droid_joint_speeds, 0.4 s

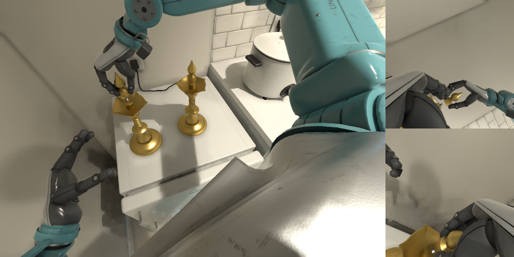R joints 121 47 -113 108 100 -45 9, 493 -142 274, 1 0 -100, 65 76 0, 20, tips 15 28 124, 24 62 125, 7 63 126. L joints -5 20 -29 130 85 -14 35, 347 -6 278, 0 -94 35, -100 0 0, 96, tips 15 12 123, 21 -106 124, 4 -106 125. Torso joints 364. Base. Head -43 53. Camera 104 -50 562, 44 -40 -80, -68 -74 0

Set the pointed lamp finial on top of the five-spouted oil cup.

[-0.03, 0.01, -0.03, 0.05, -0.12, 0.07, 0.07, 0.95, 0.000, 0.000, 0.000, 0.000, 0.000, 0.000, 0.000, 0.000, 0.000, 0.00, 0.00, 0.00, 0.00, 0.00, 0.00, 0.00, 0.00, 0.000, 0.000, 0.000, 0.000, 0.000, 0.000, 0.000, 0.000, 0.000, 0.000, 0.000, 0.000, 0.000, 0.00, 0.00]
